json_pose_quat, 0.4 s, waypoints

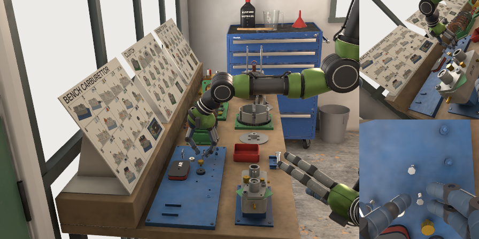R 570 -291 30, 0 0 -100, -95 32 0, 17, tips 0 -17 145, 12 17 147, -12 17 147. L 380 136 163, 56 -83 6, -51 -40 -76, 126, tips 0 75 145, 12 -74 147, -12 -74 147. Base. Camera 622 869 608, 1 -93 -37, -100 1 -6
{"right": {"position": [0.570, -0.291, 0.030], "rotation": [0.001, -0.583, 0.812, 0.000], "gripper": 0.017, "thumb": [0.000, -0.017, 0.145], "index": [0.012, 0.017, 0.147], "middle": [-0.012, 0.017, 0.147]}, "left": {"position": [0.380, 0.136, 0.163], "rotation": [0.038, 0.413, -0.548, 0.727], "gripper": 0.126, "thumb": [0.000, 0.075, 0.145], "index": [0.012, -0.074, 0.147], "middle": [-0.012, -0.074, 0.147]}, "base": [0.000, 0.000, 0.000]}

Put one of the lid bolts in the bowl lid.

{"right": {"position": [0.570, -0.290, 0.024], "middle": [-0.012, 0.016, 0.147]}, "left": {"rotation": [0.039, 0.413, -0.548, 0.726]}}
